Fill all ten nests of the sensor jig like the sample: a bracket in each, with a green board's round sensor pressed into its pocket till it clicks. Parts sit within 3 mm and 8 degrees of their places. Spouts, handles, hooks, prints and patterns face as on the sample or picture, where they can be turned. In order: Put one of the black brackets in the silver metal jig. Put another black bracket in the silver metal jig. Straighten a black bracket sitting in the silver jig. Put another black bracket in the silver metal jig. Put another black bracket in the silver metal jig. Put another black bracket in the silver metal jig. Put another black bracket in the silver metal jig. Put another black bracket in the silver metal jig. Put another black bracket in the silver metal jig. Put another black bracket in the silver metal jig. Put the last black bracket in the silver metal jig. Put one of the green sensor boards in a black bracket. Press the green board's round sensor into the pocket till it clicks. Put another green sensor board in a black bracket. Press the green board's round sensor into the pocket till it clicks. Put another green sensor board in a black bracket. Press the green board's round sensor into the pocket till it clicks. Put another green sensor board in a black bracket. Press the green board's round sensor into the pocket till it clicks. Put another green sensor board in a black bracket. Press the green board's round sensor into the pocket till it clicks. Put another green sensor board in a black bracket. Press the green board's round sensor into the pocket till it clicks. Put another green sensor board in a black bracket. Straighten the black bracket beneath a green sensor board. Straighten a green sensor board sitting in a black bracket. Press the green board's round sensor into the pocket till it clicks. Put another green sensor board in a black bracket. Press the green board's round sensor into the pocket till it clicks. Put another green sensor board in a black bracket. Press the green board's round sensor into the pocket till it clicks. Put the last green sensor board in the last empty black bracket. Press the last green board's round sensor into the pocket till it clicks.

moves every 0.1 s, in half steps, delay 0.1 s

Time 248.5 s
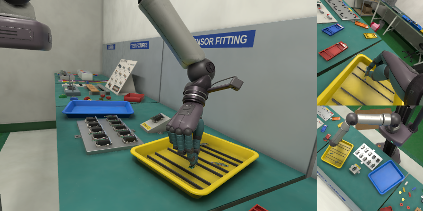C514 R524558362518598491439504421000t515540625i517553625m507544566r490542558l478541553e472440390

R372494599497524499500t501508498i501492498r499500500e494442547
R370498599497524499500t501509497i501491497m500500499r500500499l500500499e495452551
R369498600499524498500t501510496i502490496m500500498r500501498l500501498e494456551
R369500600500524500500t501511496i502489496r500501498e495464549
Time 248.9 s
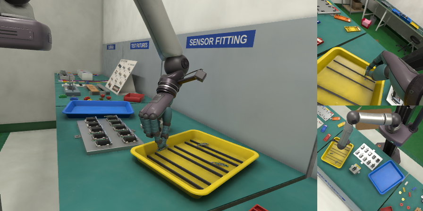C514 R504557377518598488429504430000t515540625i516553626m507544566r490542558l478541553e471429397

R369500600500524500500t501513495i502488495m500501498
R369498600499524498500
R370500597499524498500r500500499
R370498597499524498500
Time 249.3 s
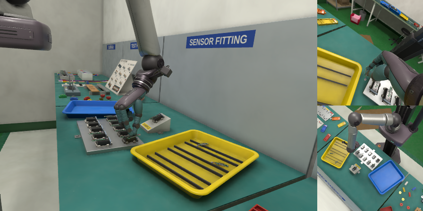C514 R479557397517597485419505442000t515540624i516553626m507545563r490543557l478542551e470422408

R370498597499524498500
R370498599499524498500
R377500593499524498500
R386504585499522498500e495508568
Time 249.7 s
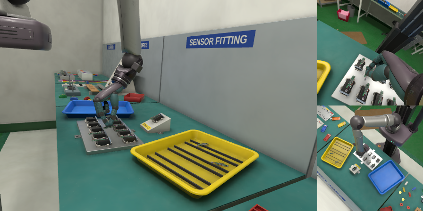C514 R460557411516597482412506452000t515540624i516553625m507545563r490543556l478542551e469421416

R416516561499516498500e500520558
R447528537e505530543
R476526515e508528521
Rt501509497i502491497e505516507
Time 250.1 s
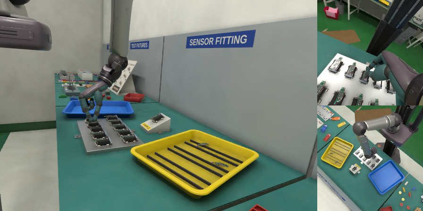C514 R444559424516597479408507461000t515540624i516553625m507545563r490543556l478542551e469424426

Rt500506498i501494498
Rm500499502r500500501l501499501
Rr500499502l501499502
Rm500499502
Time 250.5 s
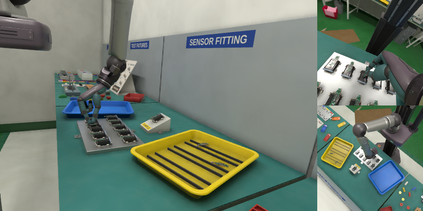C514 R443561424515597480408507462000t515540624i517553626m507545564r490543556l478542551e470426427

hold
R499500498
R501500497
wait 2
R499500498
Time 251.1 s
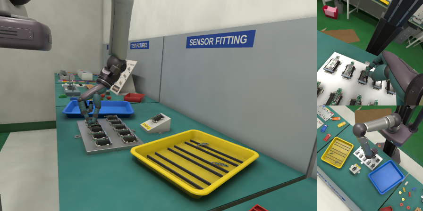C514 R443561424515597480408507462000t515540624i516553626m507544565r490542558l479541553e470426427

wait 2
R498508501500504500500
R496514501500508500500
R496518501
R498516501
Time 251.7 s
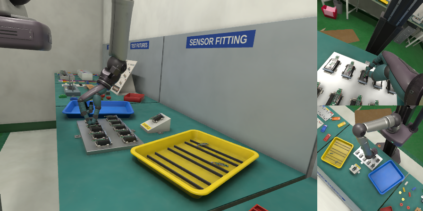C514 R443562424515597479407506464000t515540624i516553626m507544565r490542558l479541553e470428427

hold
Rt501506498m500500501r500500501
Rt501507498i501494498r500501500
Rt501508497i501492497m500500499r500501499l500500499
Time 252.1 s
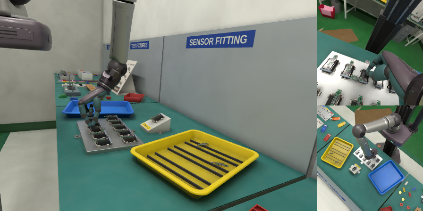C514 R443564424514597479407506465000t515541624i517552625m507544566r490542558l479541553e471429427

Rt501509497i501491497m500501498r500501498l500501499
Rt501510496i502490496l500501498
R501496497503500501500t501507497i501493497m500500499l500500499
R504488492506498504500t501497499i500503499m500499504r500499502l500500501
R510484488509496507500t500485501i498516501m500500506r500498506l500499504
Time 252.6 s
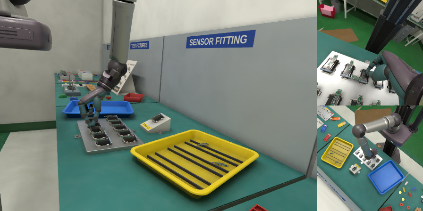C514 R443564424514597480407506465000t515541624i517552625m507545564r490543557l478541551e471429427

R516486481512492510500t500481501i498519501m500499505r500498508l501498507
R521492477516490513500t500485501m500500503
R523496475516490515500m499500502r500499503
R525496476518490515500m499500502r500500502l500500502
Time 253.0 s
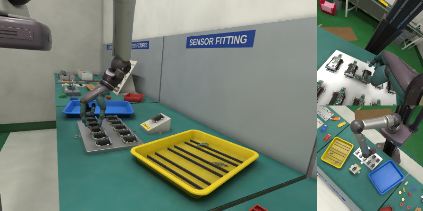C514 R446562422509599487408503461018t515524624i515570626m507544570r490540565l479539558e471427418

R526496478518488515500m500500502r500500501
R528500483517490511500m500500502
R530504493512492508500m500500502
R523508500
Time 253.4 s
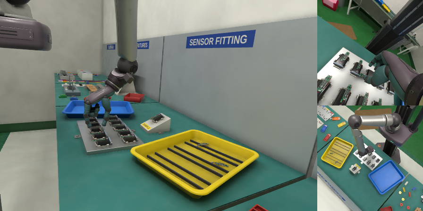C514 R451562419501600498410500456020t515522624i515571626m506544573r490540566l479539560e472428407

R514506503
R505506502m500500501
R500512500
R497520499
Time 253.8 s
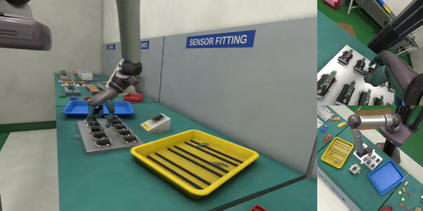C514 R453563419500600500411500455020t515522624i515572626m506543574r490540566l479539560e472430404

R495524498
R492520496
R489510493
R486504492
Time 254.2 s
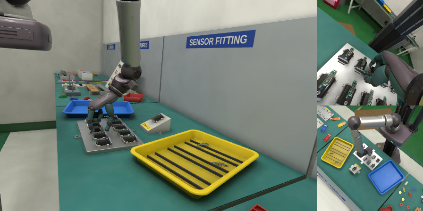C514 R453567419500600499411500455020t515522624i515572626m506543574r490540566l479539560e473433405

R484500491
R482498492
R482498492
R481498490
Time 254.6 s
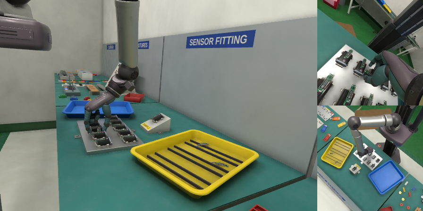C514 R450567417500600499411500455020t515522624i515572626m506543574r490540566l479539560e473433405

R479498489
R477498489e500494504
R477498489e500494504
R477498489e500496504
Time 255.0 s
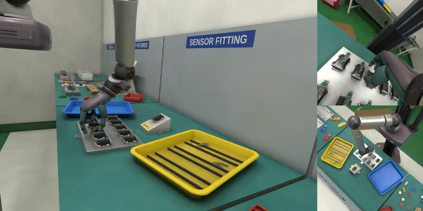C514 R447567416500600500411500455020t515522624i515572626m506543574r490540566l479539560e473432405

R476498488e499498503
R477498489
R478498491
R479498495
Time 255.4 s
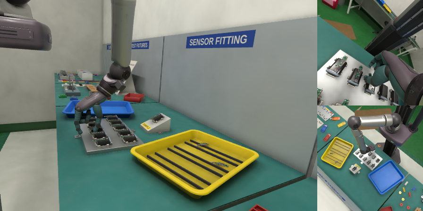C514 R443567414500600499411500455020t515522624i515572626m506543574r490540566l479539560e473431405

R478498499
R479498501
R482498504
R485500506
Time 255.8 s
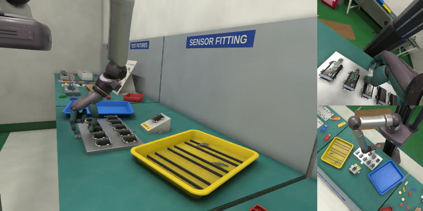C514 R440566414500600499411500455020t515522624i515572626m506543574r490540566l479539560e473431406

R486500507
R486500507
R488498507
hold
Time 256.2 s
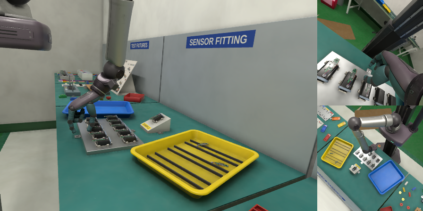C514 R438566415500600499411500455020t515522624i515572626m506543574r490540566l479539560e473431408

hold
R498500501
hold
hold
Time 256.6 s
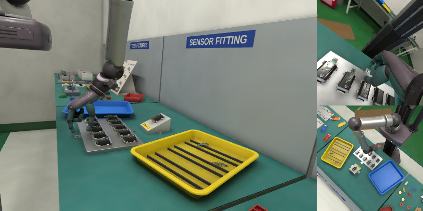C514 R437566416500600499411500455020t515522624i515572626m506543574r490540566l479539560e473431408

hold
R500496496
R500492494
R500480494
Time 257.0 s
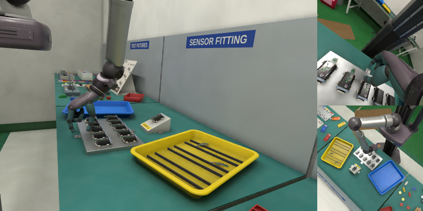C514 R437566416500600499411500455020t515522624i515572626m506543574r490540566l479539560e473431408

R502472499
R507470512494504496500
R513478525486508492500
R520488537482512487500
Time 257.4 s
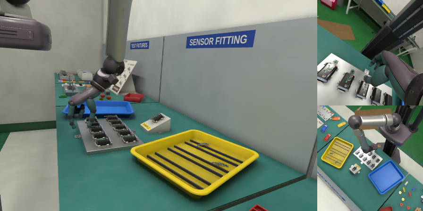C514 R438562417502600497410500456020t515522624i515572626m506543574r490540566l479539560e471427409

R524496542480512486500
R523500538482512485500
R521502533482510487500
R511502519
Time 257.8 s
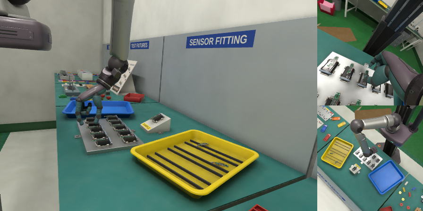C514 R442561423508599486408502462020t515522624i515572626m506543574r490540566l479539560e471426418

R505500509494504496500
hold
hold
hold
R501500502500500506500
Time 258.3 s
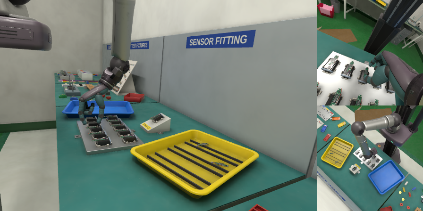C514 R444561424510598482407503464020t515522624i515572626m506543574r490540566l479539560e471427422

R503500503501500515500
R504500505504500522500
R505500502503502526500
R505504502504502522500
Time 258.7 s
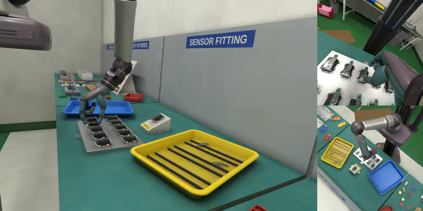C514 R444561425504598483407497464020t515522624i515572626m506543574r490540566l479539560e472429419

R503510501502502516500
R500514500
R497516499
hold
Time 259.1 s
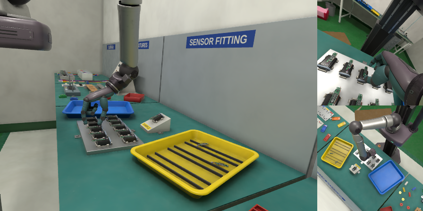C514 R444563425493598484407488465020t515522624i515572626m506543574r490540566l479539560e474434415

R497508499
R497508499
hold
hold
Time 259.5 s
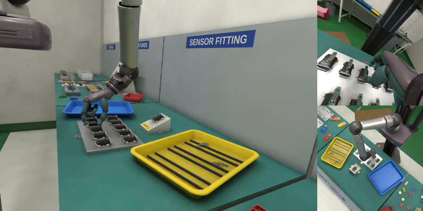C514 R444563426493599484407488465019t515523624i515572626m506543574r490540566l479539560e474434415

Rt499499501
R497498497
R497478497t499498501
R515464490501488504500t499509500i500494500
R545456479506468504500t500506500
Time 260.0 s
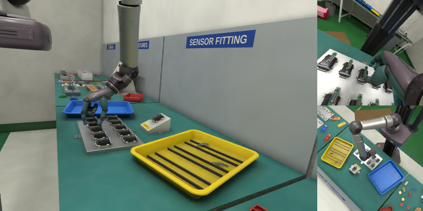C514 R444562425493599484407488465020t515523625i515571626m506543574r490540566l479539560e474434415

R581464466511448507500t500506500i500493500
R607478454514432508500t500505500i500493500e493476498
R624490448515422507500t501505499i501494499m500500499r500500499l500500499
R627498444517418505500t500503500i500497500m499500500r499500500l501500500
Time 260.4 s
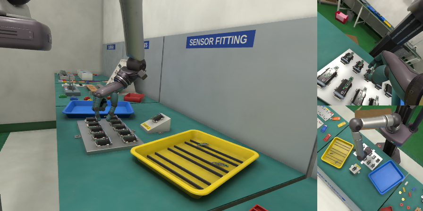C514 R461556419493599490427488433005t515532625i515562626m506544574r490540566l479539560e472428413

R629500446517416505500t500501500m500500501r499500500
R628500444516416503500m500500501r500500501
R629500446515416501500
R629500446516416498500
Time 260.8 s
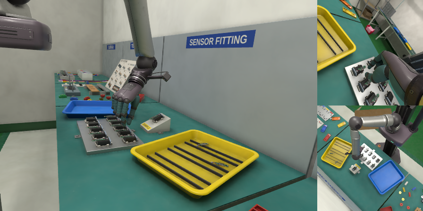C514 R480556411494600496461494408004t515533625i515561626m506544575r490540566l479539560e471426411

R629498446516414498500
R629498446518414496500
R629498446517414494500
R629500446516416492500
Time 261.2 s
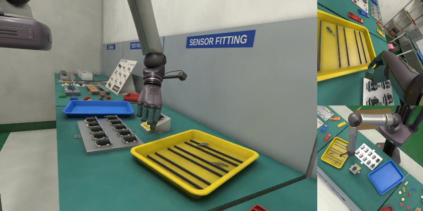C514 R502556402495600503510504401004t515533625i515561626m506544575r490540566l479539560e470424405

R629500446516416492500
R629500446517416489500
R629500446517416487500
R627500446517416487500
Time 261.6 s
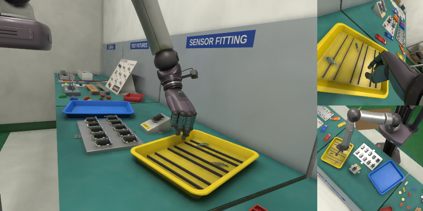C514 R527556392496599511561511422004t515533625i515561626m506544575r490540567l479539560e469425392

R617500452517422487500
R600502459514434486500
R586504466512444487500e475580392
R569512472510456488500e470598392
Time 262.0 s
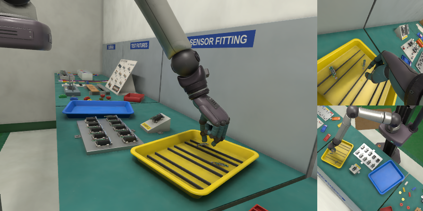C514 R545557384495598517588512454004t515533625i515561626m506544575r490540567l479539560e466435377

R549526477507470491500e473596416
R527534486505484492500
R511526496502492495500
R503512501
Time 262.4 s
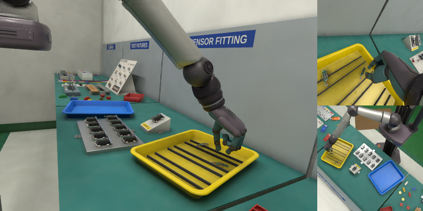C514 R552561381497598519594510467004t515533625i515561626m506544575r490540567l479539560e463447366

hold
hold
hold
hold
hold
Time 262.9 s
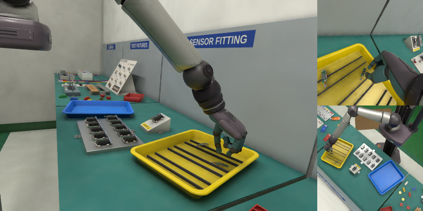C514 R552562381497598520594509467004t515533625i515561626m506544575r490540567l479539560e463449366

R497498503
R496498506
hold
hold
R498496501
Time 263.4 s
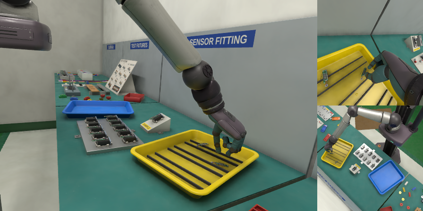C514 R552562382497598520594509468004t515533625i515561626m506544575r490540567l479539560e463449366

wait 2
R499510503
R501522504
R503536508
R503540508
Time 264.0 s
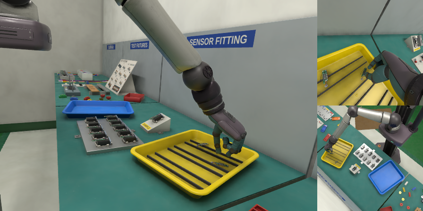C514 R552564382497598520594509467004t515533625i515561626m506544575r490540567l479539560e464450366

R500536506
R499528503
hold
R497506499
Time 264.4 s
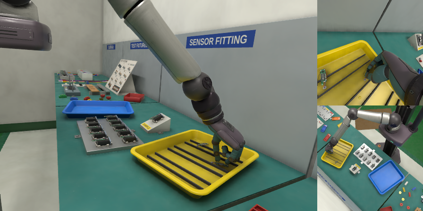C514 R553570383497598520594509468004t515533625i515560626m506544575r490540567l479539560e465456368

Ri500501500
hold
Ri500502500
hold
Ri499503500
R496500501
Rt500506500i500498501
hold
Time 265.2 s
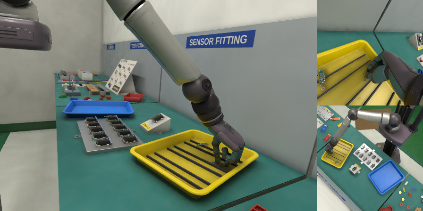C514 R553571383498598519594509468003t515534625i516559625m506544575r490540567l479539560e465456368

R496500501t500506500i500497501
Rt500503500i501494500
Rt500501499i501494499
Rt501507498m500500499r500500499
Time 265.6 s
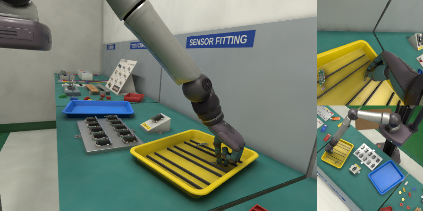C514 R553570383498598520594509467000t515537625i516556626m506544575r490540567l479539560e465456368

R496500501t501511497i501493497m500500497r500500497l500500498
Rt501515495i501491495
Rm500500497r500500497l500500497
Ri502490496m500500497r500500497
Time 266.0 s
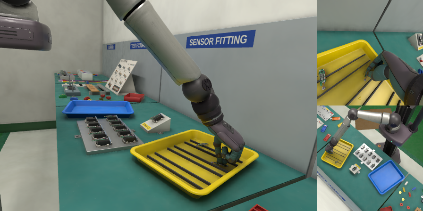C514 R553571383497598520594509467000t515539625i516553625m506544572r490540564l479539558e465456368

R496496501m500500497r500500497l501501498
R496490501m500500497r500500497l501501498
R496480501
R498468501m500500497r500500497l500500498
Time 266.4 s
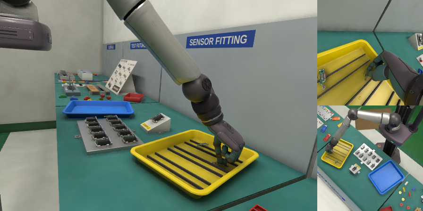C514 R553570383497598520594509467000t515540624i517554625m506544569r490540561l479540555e465456368

R497468499
Rt502510496i501491496m500500497r500501497l500500498
R498490501t501507498i500494498m500500497l500501498
Rt501505498i500495498m500501498r500502499l500501499
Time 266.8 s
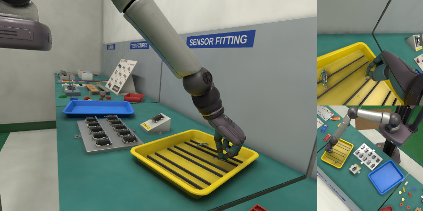C514 R553566383497598520594509467000t514541624i517554625m506544566r490540558l479540553e464452367

Rm500501500r499501501
Rm500500502l500500501
R496494501
R496478501
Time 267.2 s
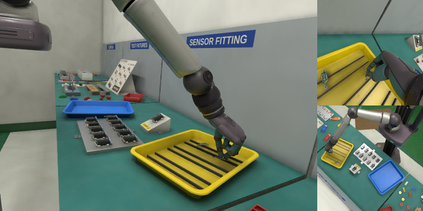C514 R553566383497598520594509467000t514540624i516554625m506544565r490542558l478541553e464452367

R493462505498502501500
R475456513496512501500e516420548
R455460523495524504500e530392598
R438466527493534505500e531390619
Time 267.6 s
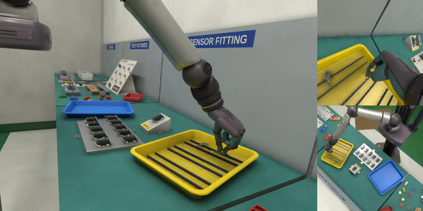C514 R550560385497598518592509462000t514540624i516554625m506544566r490542558l478541553e466441373

R422474531491546505500t502507498i501494498e515412593
R407484537491554503500t502508498i501493498e505438564
R393492546488562502500t502510497i502492497m500500498r500501499l501500499e502456551
R382496555488570502500t502511497i502490497r500501498e504466558
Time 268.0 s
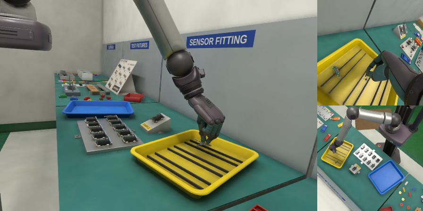C514 R538557390499599515580510441000t514540624i516554625m506544566r490542558l478541553e468430385

R370498563488576502500t502512496i502489496m500501498l500501499e507474566
R360500567488582502500m500501498l500501499e509484569
R356500566487584500500i501488495e511494569
R354500567487584500500
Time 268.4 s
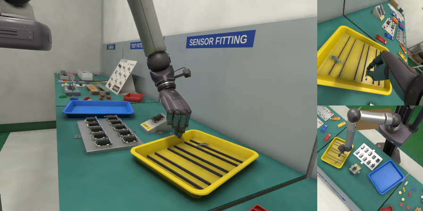C514 R514557401504600507541504409000t514541624i517554626m506545563r490543557l478542551e469424398

R354500567489584498500
R354500567490584497500
R356500566492584495500
R356500566493584494500
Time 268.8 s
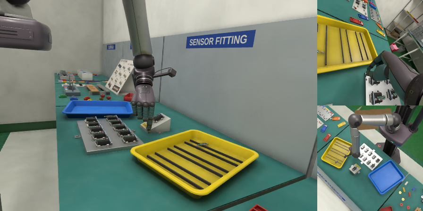C514 R491556412509600498493498400000t514541624i516554625m506545563r490543556l478542551e471426408

R356500566495584491500
R354500567495584491500
R354500567496584489500
R354502567498584488500
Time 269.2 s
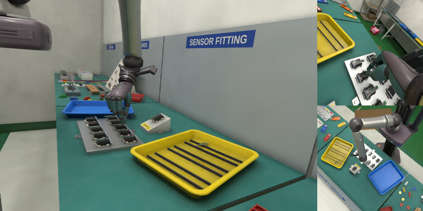C514 R470556421512599490453497412000t514541624i516554625m506545563r490543556l478542551e472427414

R356502566499582485500
R362500564499580485500
R375504559499572485500
R406516546500554489500
